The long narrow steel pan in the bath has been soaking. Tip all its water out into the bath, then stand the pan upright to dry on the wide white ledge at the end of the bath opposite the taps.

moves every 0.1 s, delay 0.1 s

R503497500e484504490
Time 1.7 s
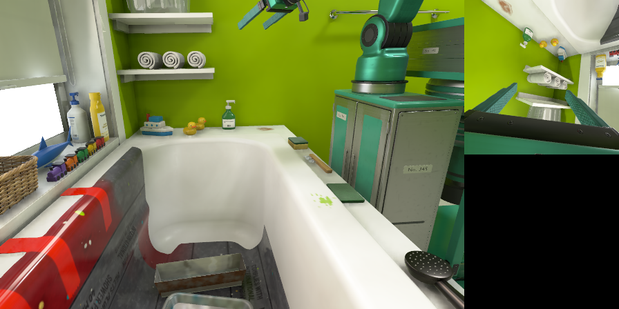C519 R521470534441541570426506434128e636377452

hold
R501496499499500501500
R499496497497500503500
R498495495496499504500
R496495493494499505500
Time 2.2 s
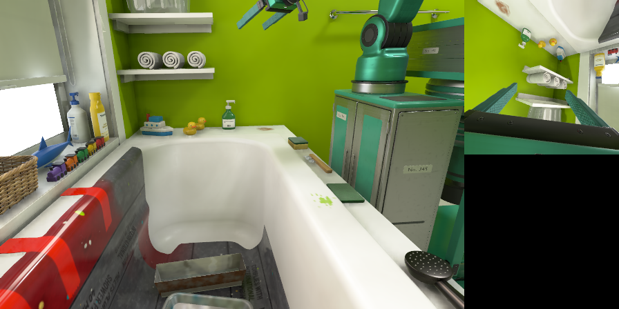C519 R520470534441541569425504433128e636377452

R494495493492499507500
R492495490490499508500
R490495490487500509500
R488495487485500510500
R487495487484499511500
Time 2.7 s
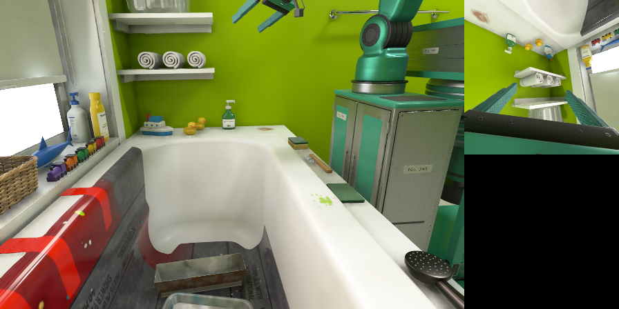C519 R514470529434544560427481434128e638375458

R486497485482499511500e485490531
R485498485480500511500e481488540
R483499484478500511500e478487547
R481500483477501511500e474488553
R480502482475501510500e470488559
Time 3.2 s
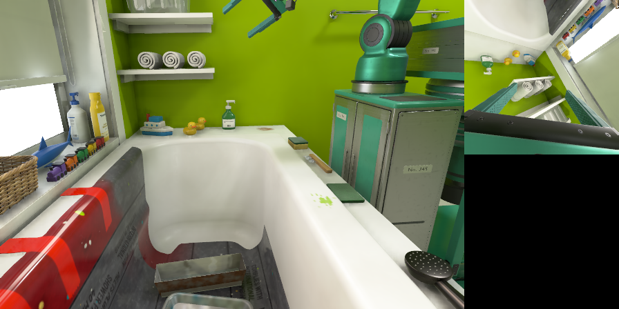C519 R504470520424548544435445448128e639371469

R480504481473502510500e466490563
R479507481472502509500e461492566
R478511480472502507500
R477514479471503506500
R477517478470504505500e445503563
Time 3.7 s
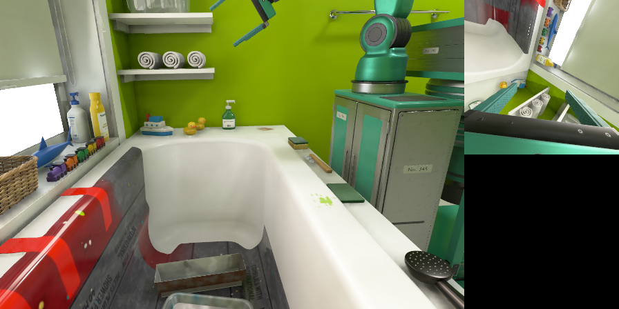C519 R493474511418551525444419481128e630368487

R477521477470505504500e442508558
R478525475471505503500e438512549
R478529476471506501500e436516541
R481532475472507499500e436519533
R481536474472508498500e434523526
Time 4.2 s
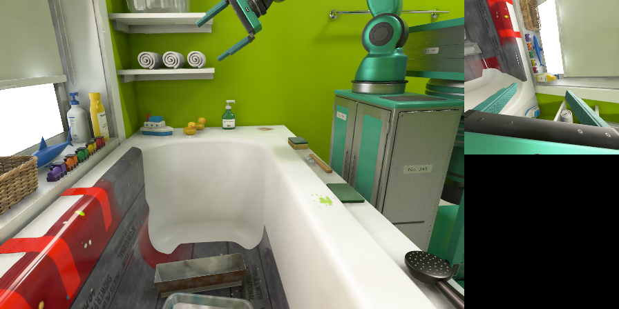C519 R479488497416554504451421536128e610370507

R484539473473508497500e433526518
R485543473475508497500e433529511
R488545473476508496500e434531505
R491547474478508495500e438533498
R494548475480508494500e440535492
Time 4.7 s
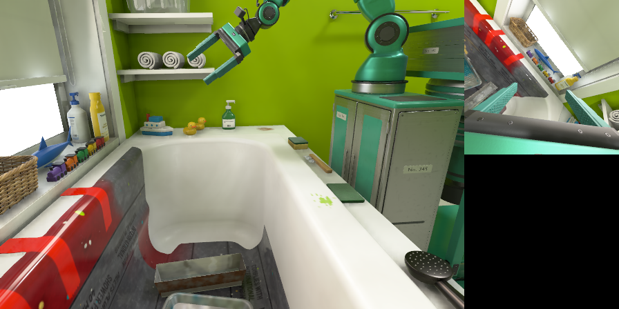C519 R470511483419557490456450575128e583380513

R496549476482508494500e443536487
R499549477483509494500e447537483
R501548478485509494500e451538480
R503548479486508494500e455539476
R505544482488507494500e460538474
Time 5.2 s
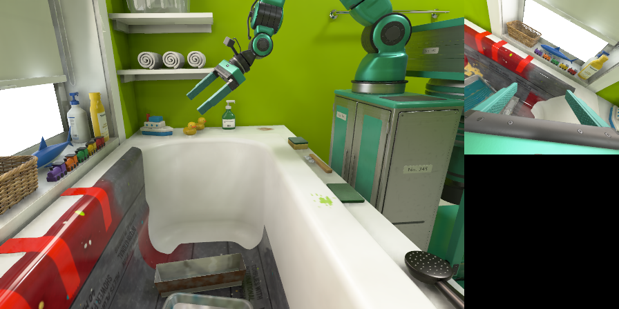C519 R468537471423562484466481592128e559395505

R506543483489507494500e464538472
R507539485490507495500e468537473
R508537487491506496500e471536473
R508533489493505497500e475534473
R508530490494505497500e479532474
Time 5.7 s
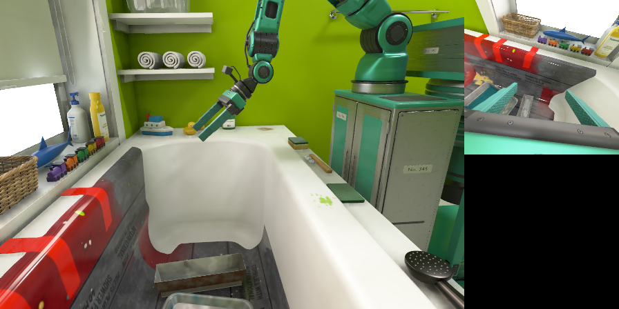C519 R471559463427565481476502597128e545410491

R507527491495505497500e482530476
R507523493496504497500e485528478
R507521494496503498500e487526480
R506516496497502498500e489523484
R505513497498502499500e490520487
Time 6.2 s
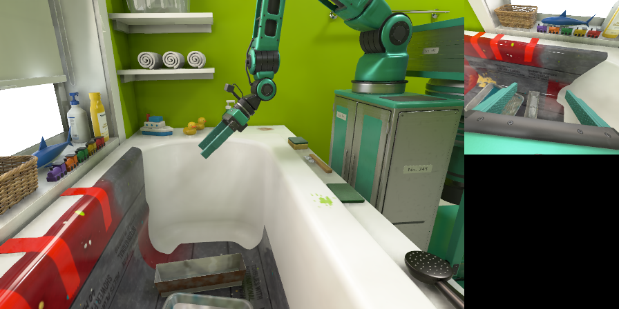C519 R474573459428567480484511598128e539421479

R504509498498502499500e492517490
R503506498e493515493
R502502499
hold
hold
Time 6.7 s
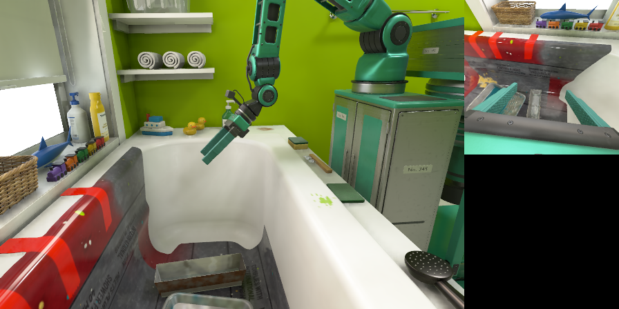C519 R475576458429568480486514598128e537425474

hold
hold
R501498500
hold
hold
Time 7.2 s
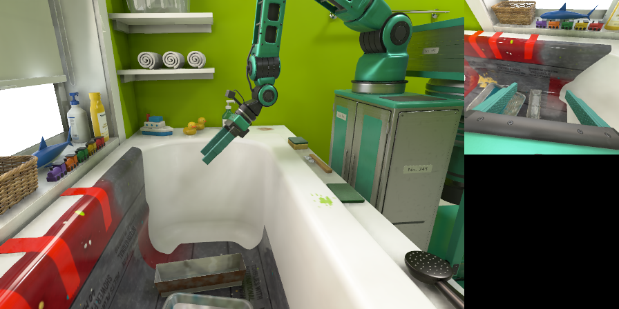C519 R476576458429568480486514598128e537425474

hold
R501519494500500499500
R501540489500499498500
R499551487500499497500
R498549489500499497500
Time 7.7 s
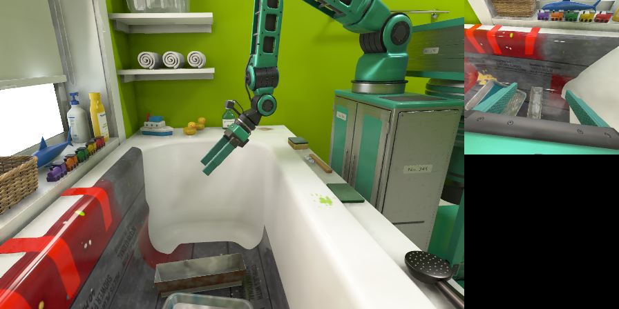C519 R475587455431569480485514598128e534432472

R498549488499499497500
R498549488499499498500
R497548489500499498500
R497549489500499497500
R497549490500499497500
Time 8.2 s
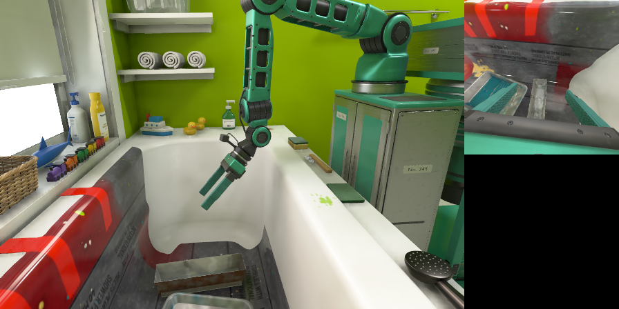C519 R473614449434572478484515598128e526456468

R497549491500499497500
R497549491500499497500
R498549492500499497500
R499548492500499498500
R499546493500499498500
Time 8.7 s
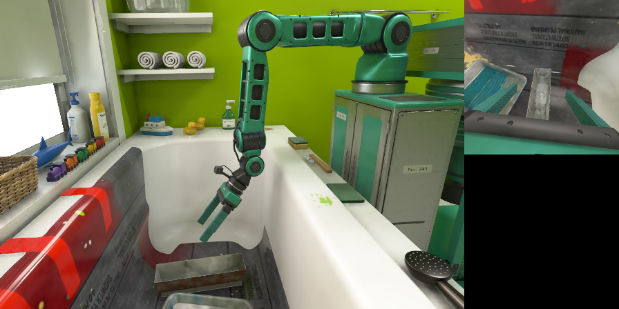C519 R471640444439576477484516597128e524480467

R499544493500499498500
R500540495499499498500
R501523497
R501508500500500499500
R500498500
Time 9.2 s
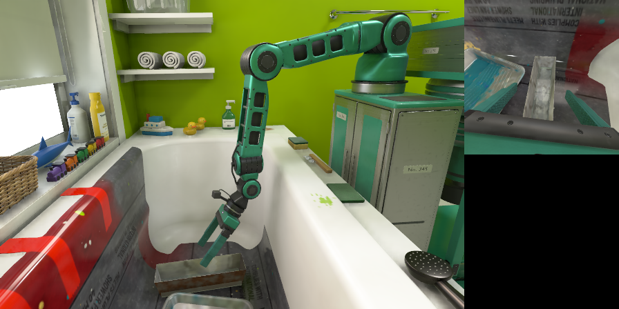C519 R471659441441577475483518597128e525501466

hold
hold
hold
R496512497
R491526494
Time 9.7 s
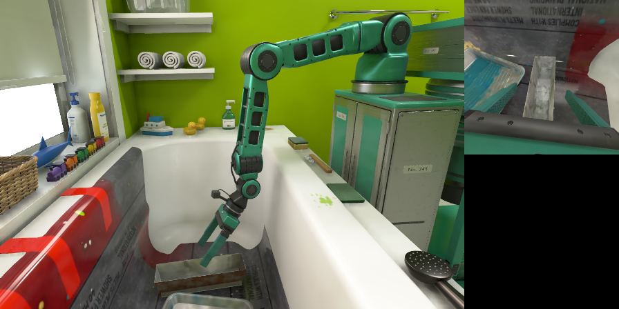C519 R471659441442578476483517597128e525500466

R490533493
R489529493500500501487
R491525494
R492522495500501500470
R493517495
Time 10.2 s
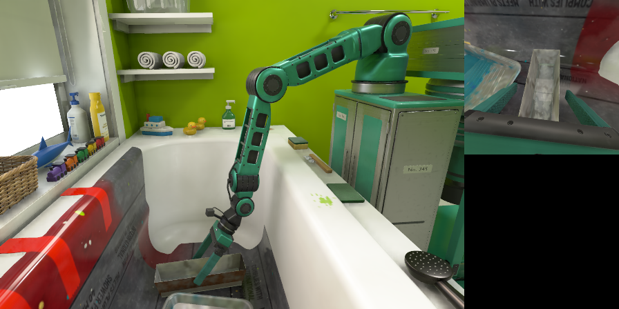C519 R465675438442578476483517597128e529517466

R494514496
R497507498
hold
hold
R500498500500500500460
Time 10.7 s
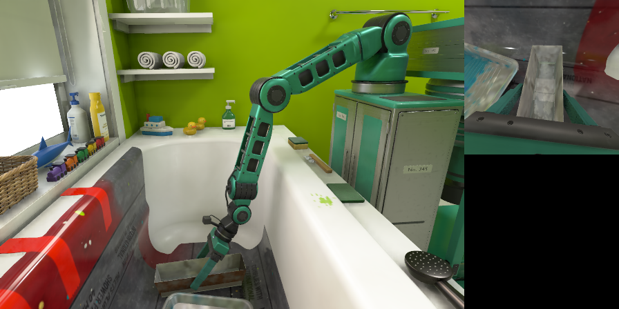C519 R463680437442578476484517597098e532525467

R500499500500500500460
R500499501500500501490
R500499501500500501490
R500499501500500500490
hold
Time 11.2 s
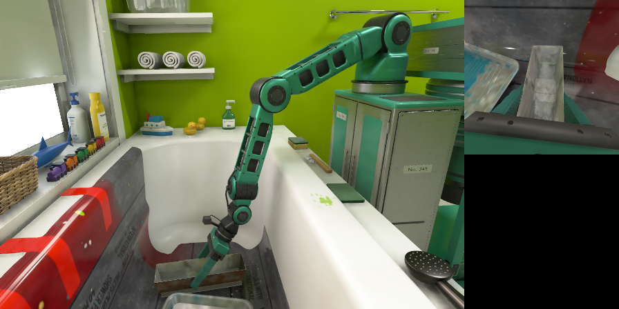C519 R463680436442578476483517597085e532525467

hold
hold
hold
R501486504
R502473507
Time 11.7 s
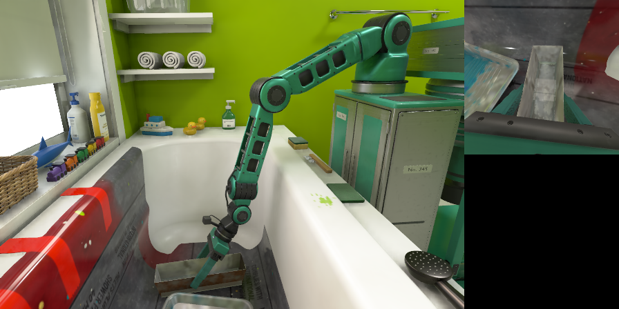C519 R463680437442578476483517597085e532525467

R502463510e490472500
R504460514
R506459519
R506463520
R504475513
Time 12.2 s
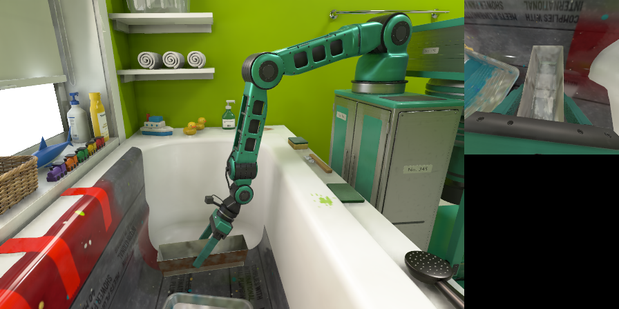C519 R465663444442578476483517597084e526507467

R501489505
hold
hold
R501496500
hold
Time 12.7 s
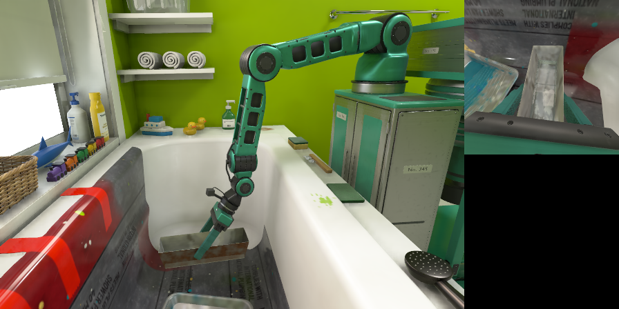C519 R466659446442578476483517597084e525501469

R504494507502498498500
R511489519505495493500
R515485528507493490500
R515484530509493490500
R515485529509493490500
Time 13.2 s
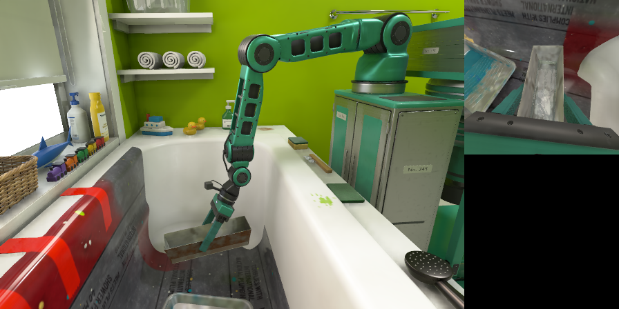C519 R470656454452585478478512597084e523494470

R514484528509492490500
R513484529510492490500
R512484527510492490500
R511484524510493490500
R510484524511493491500
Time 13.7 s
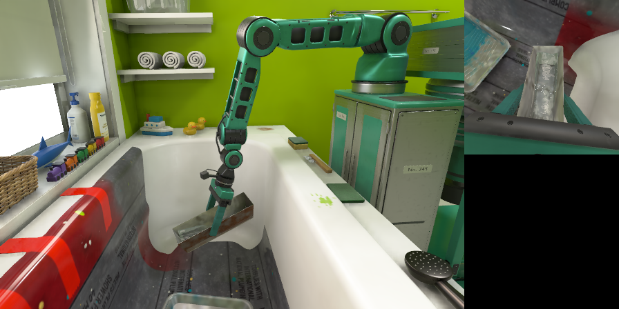C519 R477649468471595487466502594084e523482469

R508484522511492492500
R507485520511492492500
R506484519512492492500
R505484517512493492500
R504485517513492493500
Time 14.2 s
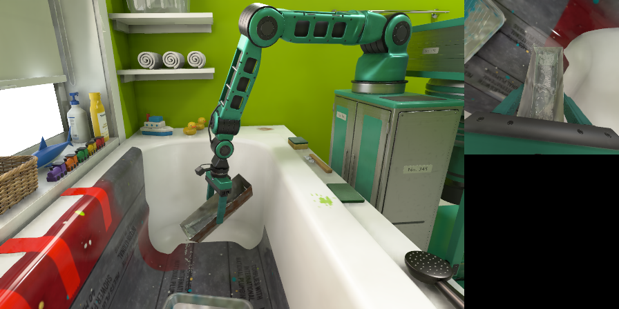C519 R481643479488599504452491587084e524475464

R503485515513492493500
R502485513514492493500
R501485513515491492500
R500486510515490493500
R499486509516490493500
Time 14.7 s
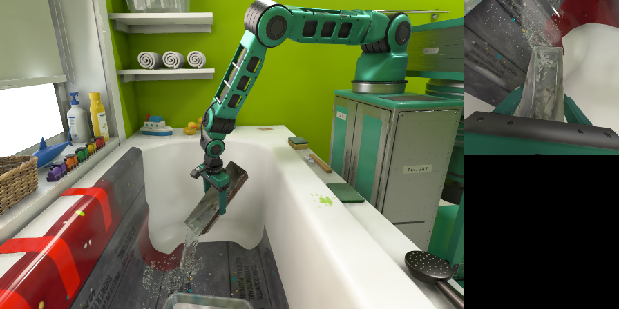C519 R482638485499597524439481577084e528475453

R499487506516491494500
R497487505517490495500
R497489504517490495500
R497490502517490496500
R497491502517490496500
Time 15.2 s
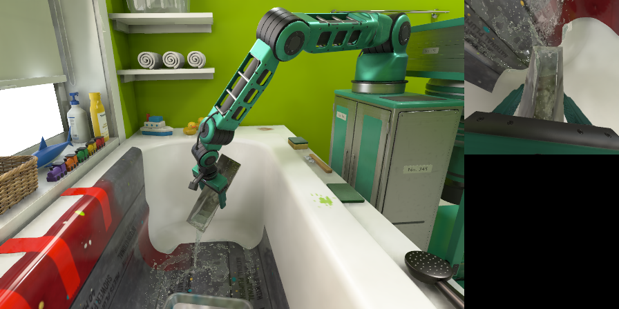C519 R480632489504585553423469556084e536484438

R497492501517490497500
R498493501517491497500
R499494499517491498500
R499496499517490498500
R499497499517490499500
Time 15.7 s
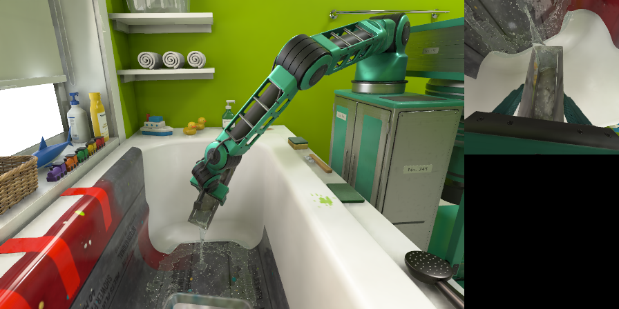C519 R479629489498565576413461531084e547501426

R499497499517490499500
R500498498518490500500
R500499498514492500500
R501500499
R500498500502499501500
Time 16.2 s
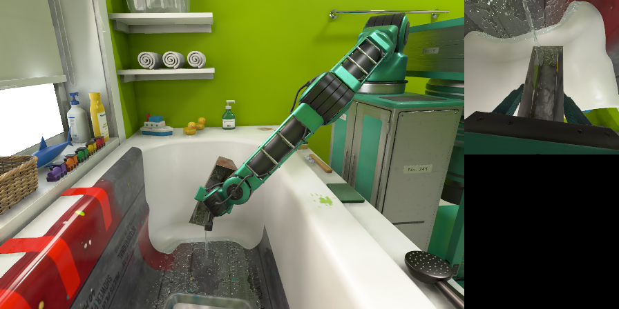C519 R478629488486543589410458506084e561523420

R501497501
hold
hold
hold
hold
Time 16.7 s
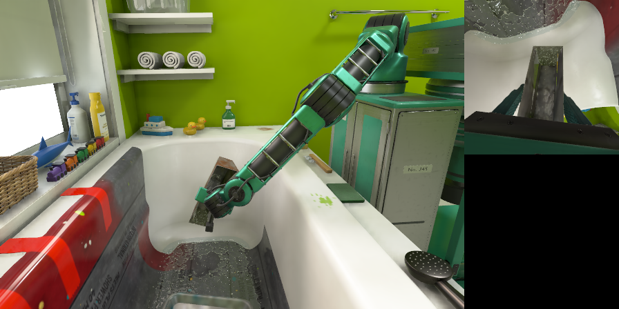C519 R478629488485541590410457505084e562525420

hold
hold
R500497501
hold
R500497501
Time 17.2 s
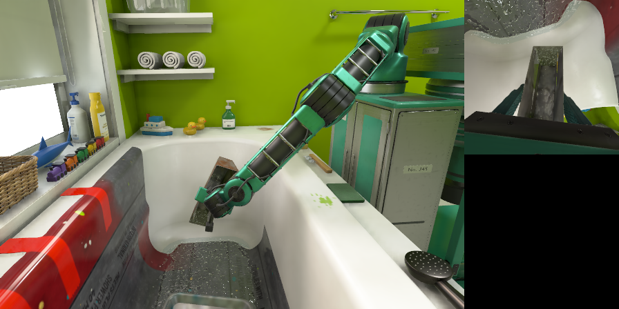C519 R478629488485541590410457505084e562525420

hold
hold
hold
R501495501
R502480504494503504500
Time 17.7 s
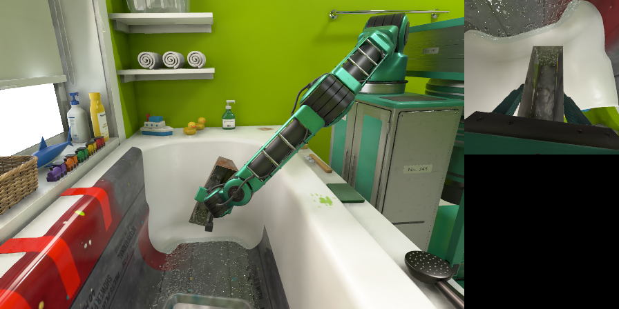C519 R478629488485541590410457505084e561525420

R504463507488506507500
R506453510485508509500
R508454513485508509500e483433498
R508456515485508509500e484437505
R508456517485508509500
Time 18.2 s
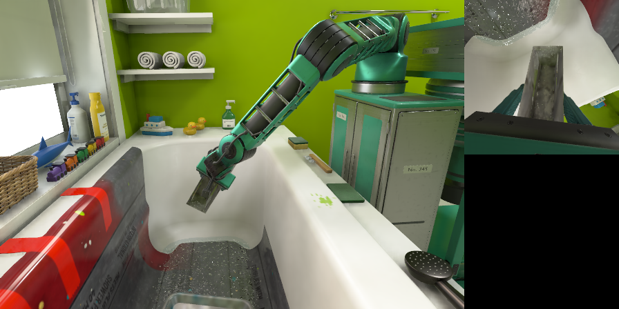C519 R480611493487559580418448524084e557495414

R509458520486508508500
R510459522486508508500
R511461525485508509500
R512462526485508509500
R512465528486508508500
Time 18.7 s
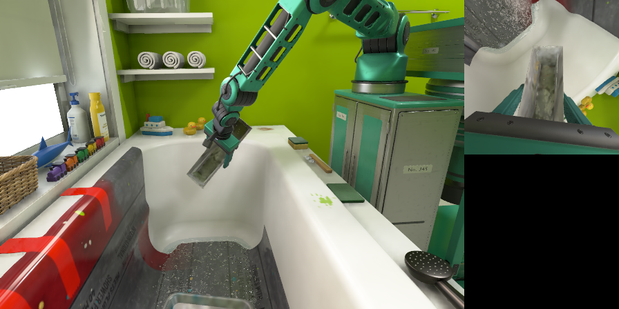C519 R485591504485577562432446550084e551458422

R512466530486508508500
R512469530485508508500e487462542
R513468533485508509500e488463546
R513471533485508508500e488467550
R513472534485507508500e488470553
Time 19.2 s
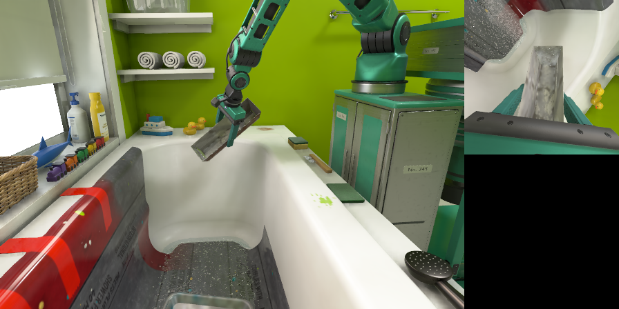C519 R491575520478588542449454572084e548430442

R513474536485507509500
R514475537485508509500
R515477538485508508500
R515478539485507509500
R515481540485507509500
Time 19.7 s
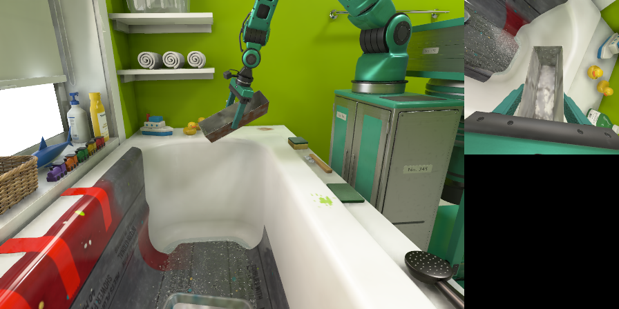C519 R498563539468593520466469589084e547411473

R515482541485508509500
R515484541484507508500e495503571
R515486540484507508500e497509570
R516488543485507509500e498514573
R516490543485507509500e501519574
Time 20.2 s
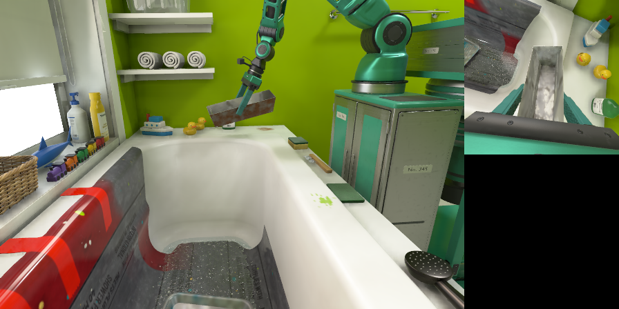C519 R505555559454589500482491598084e549406510

R516493543485507509500e503524573
R516496543486507508500
R518501546488506507500
R517506545490504505500
R518512546494502503500
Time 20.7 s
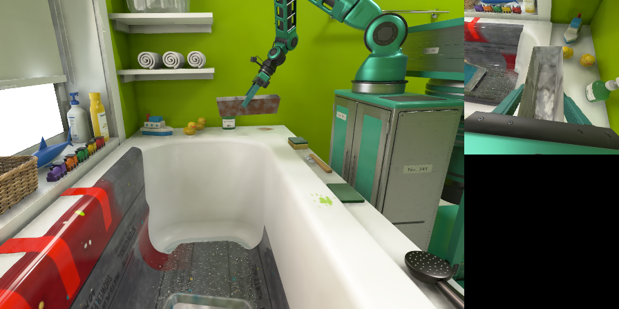C519 R513554583440579486494513599084e556414546

R517517543498501501500
R516522540e500538533
R514524533e498538528
R511526525e497536523
R508526518500501500500e502529522
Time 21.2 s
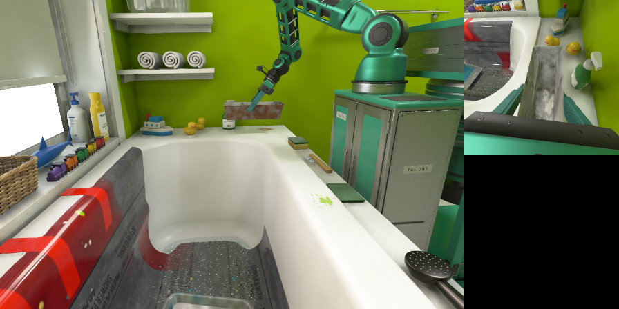C519 R521565603439577483494517598084e561429569

R505524511e506522519
R505521508e503520514
R503518505
R502515503
R502514501
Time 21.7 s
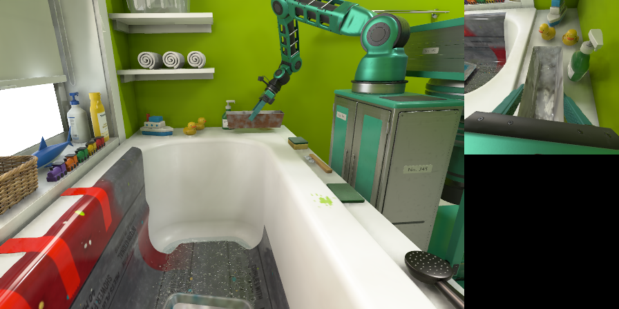C519 R523577608438577483495517598084e564440578

R502513501
R502512500
R502511500
R501506500
hold
